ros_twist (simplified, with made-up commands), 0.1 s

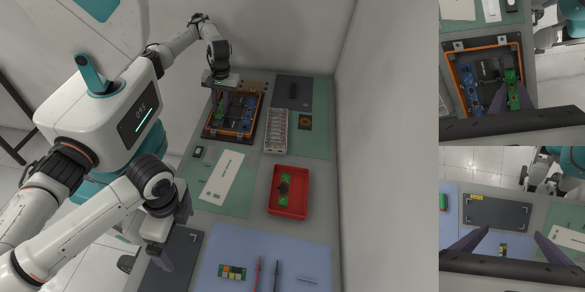R 343 -262 906, 1 1 -100, -3 100 1, 128. L 281 292 830, -7 2 -100, -100 -3 7, 27. Base. Camera 545 -468 1519, -23 62 -75, 96 28 -6

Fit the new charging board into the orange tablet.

right_twist: {linear: {x: 0.000, y: 0.000, z: 0.000}, angular: {x: 0.00, y: 0.00, z: 0.00}}
right_gripper: {position: 0.128}
left_twist: {linear: {x: -0.003, y: 0.001, z: -0.004}, angular: {x: -0.08, y: 0.04, z: 0.00}}
left_gripper: {position: 0.000}
cmd_vel: {linear: {x: 0.000, y: 0.000}, angular: {z: 0.00}}
